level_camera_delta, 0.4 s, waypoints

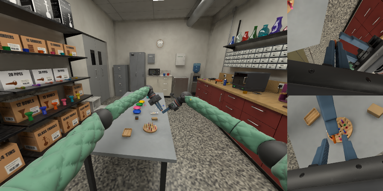R 172 388 818, -70 67 23, 48 21 85, 30. L 147 375 835, 52 71 -48, 80 -59 0, 4. Camera 575, 0 29 96, 100 0 0

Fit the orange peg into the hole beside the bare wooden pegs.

R557503512 L487514509511500512496
